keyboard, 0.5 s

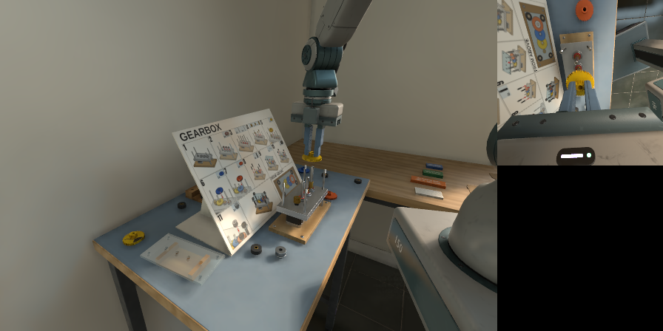R 162 187 566, 0 100 0, 82 0 -57, 14. Base. Camera 1231, -1 37 93, 100 1 0

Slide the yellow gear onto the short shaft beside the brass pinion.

> a19 f39 s21 x14
